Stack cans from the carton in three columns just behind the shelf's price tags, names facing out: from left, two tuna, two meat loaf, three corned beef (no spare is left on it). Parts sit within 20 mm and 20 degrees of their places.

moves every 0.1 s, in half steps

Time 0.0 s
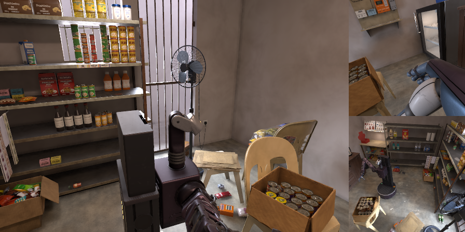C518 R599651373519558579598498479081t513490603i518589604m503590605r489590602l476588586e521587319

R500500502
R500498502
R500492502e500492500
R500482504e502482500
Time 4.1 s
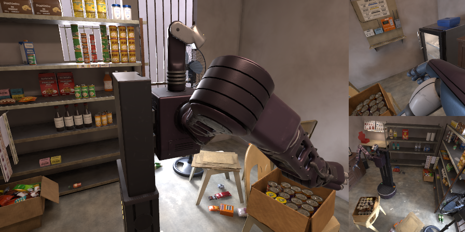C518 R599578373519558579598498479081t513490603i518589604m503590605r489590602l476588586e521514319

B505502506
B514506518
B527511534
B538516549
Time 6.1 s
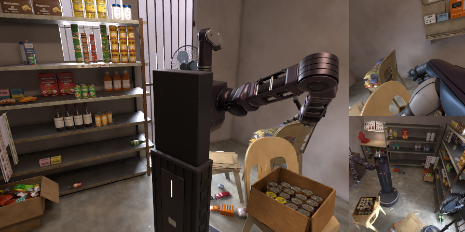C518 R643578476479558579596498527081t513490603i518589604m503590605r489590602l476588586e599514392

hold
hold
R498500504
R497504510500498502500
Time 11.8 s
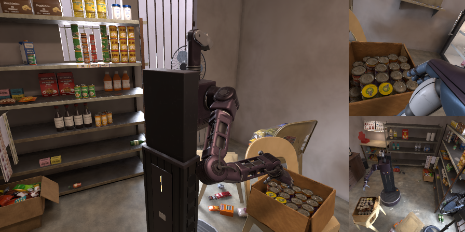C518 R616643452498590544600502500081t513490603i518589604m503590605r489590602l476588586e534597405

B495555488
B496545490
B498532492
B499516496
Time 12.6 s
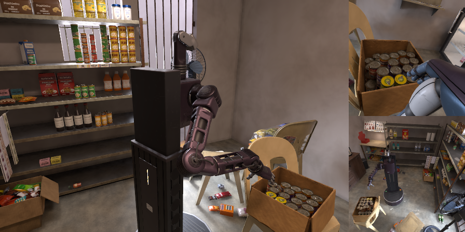C518 R603644459499590544600502498081t513490603i518589604m503590605r489590602l476588586e517597417

hold
hold
Ri499500500m500490501r500495501l500499500
Ri497500500m500463490r500472498l501485506
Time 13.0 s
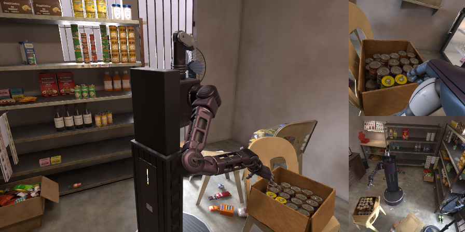C518 R602643459499590544600502498081t513490603i517589604m503584606r490587603l477587586e517597417

Ri496500500m501450470r501448478l504459500
Ri496500500m502462462r502453460l506447479
Rm502483470r501474458l504463462
Rm501496486l501486465
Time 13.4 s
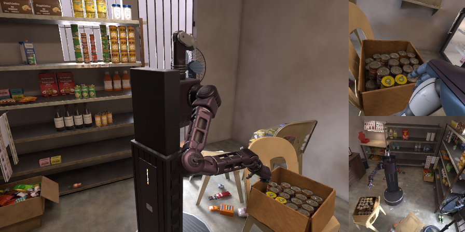C518 R602643459499590544600502498060t513490603i513588604m505537567r491534562l482532561e517597417

Rm500498494r500499493l500500484
Rm500500496r500500498l501500497
R517502507498500498500t500510501i500489501r500500498l501500497
R552508518492502497500t500512501i500488501
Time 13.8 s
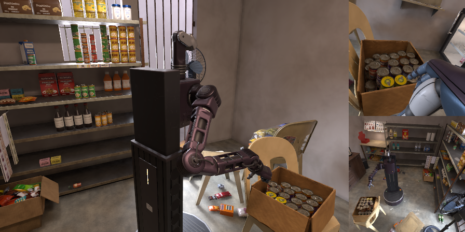C518 R604644460500590543600501498052t513495604i513581606m505537563r491534557l482533551e517598417

R589514530486504495500t500513501i500489501l500500498
R618520540480506498500t500509501i500494501m500500499r500500498l500500499
R634520545478506500500t500503500i500499500m500499500r500500499
R639520546478506500500t500511500i500490500m500500499
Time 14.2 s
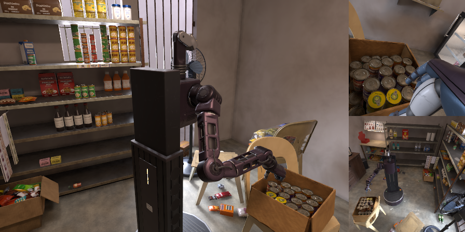C518 R626648466501595532600500494037t513505605i513573606m505536562r491533555l482533550e537609424

R626518541476508500500t501523497i502477497m500500497r500500498l500500498
R601518529476512500500t500498499i500502499m500500501r500500501l500500501
R560520515474516502500t500490500r500500501l500500501
R504528496474518502500i499515500m500500502
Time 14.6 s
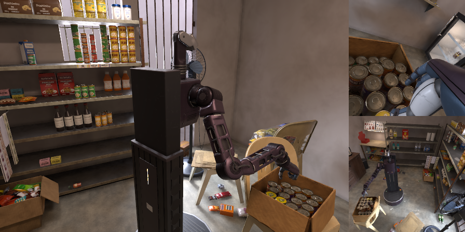C518 R643652470502599517599501486034t513507605i513571605m505536562r491533556l482533550e558614434

R471544486474516502500
R471560490472510502500
R488560499476504504500
R498540504484500503500
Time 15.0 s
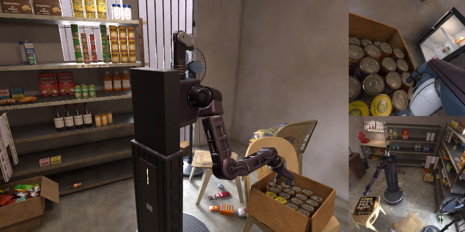C518 R639662468500600501598500480039t513504605i513574605m505537562r491533556l482533550e556618439

hold
hold
hold
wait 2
R500500498
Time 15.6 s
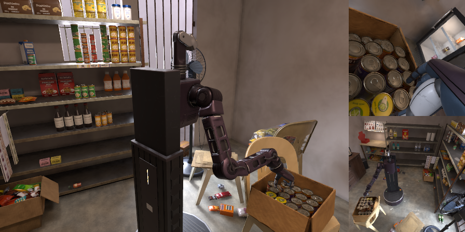C518 R639663468500600500598500481039t513504605i513574605m505537562r491533556l482533550e556618440

hold
hold
hold
R498522502
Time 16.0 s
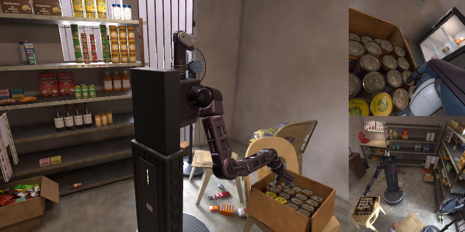C518 R639663467500600500598500481039t513504605i513574605m505537562r491533556l482533550e556618440

R496546502500502498500
R496562502
R496558504
R498550504
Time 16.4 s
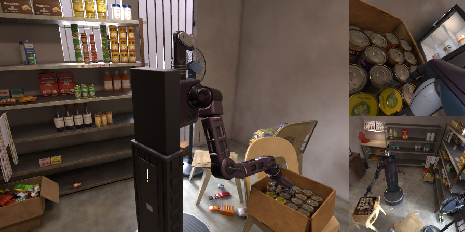C518 R639674468500600500598500480039t513504605i513574605m505537562r491533556l482533550e555620443

R498544502
R498538500
R498534500
R500532502
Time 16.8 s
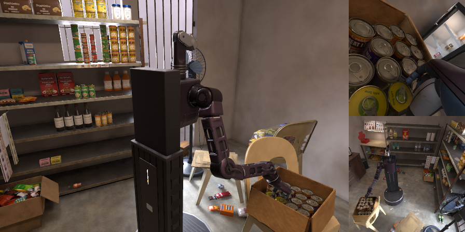C518 R639681468500600500598500480039t513504605i513574605m505537562r491533556l482533550e555621446

R498530502
R498520502
hold
R498502500t498499499
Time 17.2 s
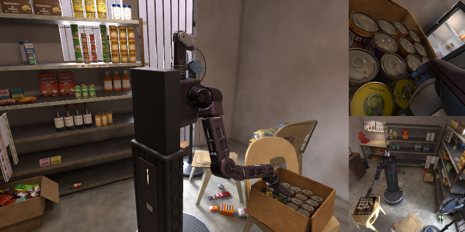C518 R639684468500600500598500480038t514505605i513574605m505537562r491533556l482533550e555621448

Rt498503499i500494500
Rt498504499
Rt498505500i500494500
Rt499505500i500500501
Rt499506500i500493500
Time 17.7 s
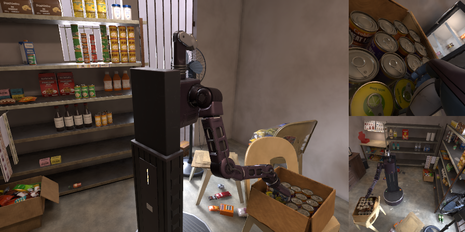C518 R639685468500600500598500480032t514509604i513571606m505537562r491533556l482533550e555621448

Rt500517498i501481497m500500498r500500498l501500498
Rt501527495i503469493m500500497
Rt502530493i504469492r500500497
R500496500t502532492i504469492m500500497l501500498
R500478500m500500497r500500498
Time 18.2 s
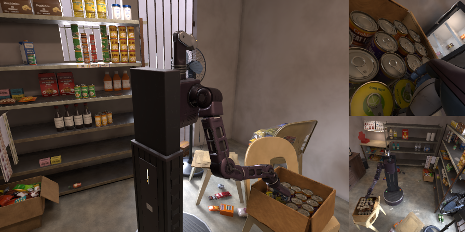C518 R639685468500600500598500480030t513510604i514568605m505537559r492533553l482533548e555621448

R500454502r500500498l500500498e500490476
R500420502m500500497r500500498l500500498
R498396502
R500388500m500500498r500500498l500500498
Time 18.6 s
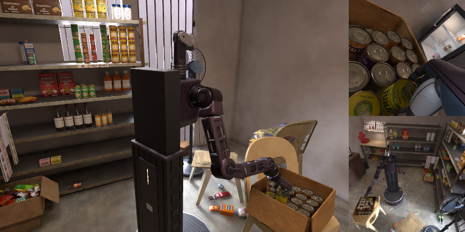C518 R639672468501600500598499480030t513510605i514568605m505537556r492533551l482533546e555619443

R500398500t503531492m500500498r500500498
R500434502
R500470502
Rm500501499r500501499l500501499
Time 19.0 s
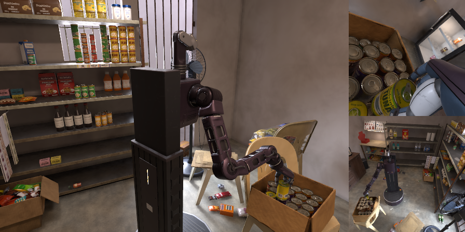C518 R639659468501600500598499480030t514510605i514568605m505537554r492533549l482533544e556617439

hold
hold
R505498494500480500500
R511500485500460502500r500501499l500501499
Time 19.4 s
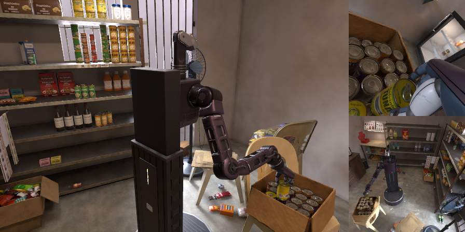C518 R639659467500600500599500487030t514510605i514568605m505538553r492534548l482534543e556617438

R516500477500442502500
R518500474500434500500
R520500474502430500500
R518500474502430500500t503531492r499501500
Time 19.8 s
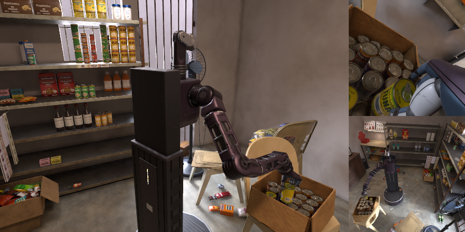C518 R643659462499600500596501529030t514510605i514568605m505538553r492535547l482535543e562606424

R518500474502430500500
R518500474500436500500
R516502479500450500500
R511506487500468498500
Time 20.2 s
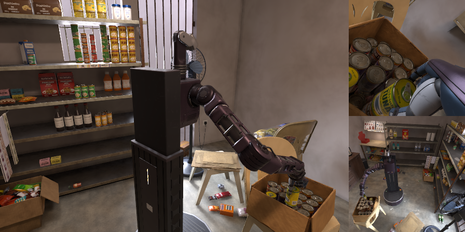C518 R646660458499600500578501563030t515510605i514568605m505538553r491535547l481535543e574589416

R503512494500484498500
R500516500500494500500t502524495i502476495
R498512502t500508499i500492499
Rt500499500i500501500
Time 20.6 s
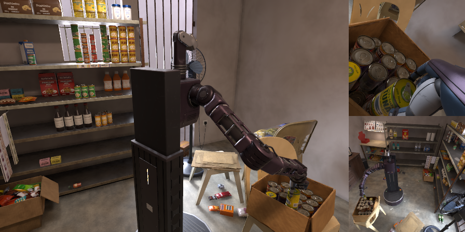C518 R646663457500600500575500566031t515510605i514568605m505538553r491535547l481535543e576589417

Rt500497500i500503500
Rt500495500i500505500
Rt499490500i500510500m500499504r500500501l500499503
Rt498493500i499508500m500499506r500499505
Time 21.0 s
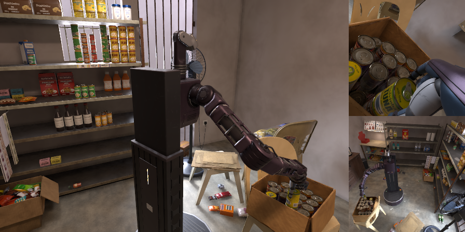C518 R646663457500600500575500566043t514502605i513577606m505537555r491535548l481534544e576589417

Rt498497500i499502500m500499506r500500504l501498505
Rt499501500m500500505r500499502l501499502
Rm500500504r500500502l500500501
R500494502t500495500i500505500l500500501
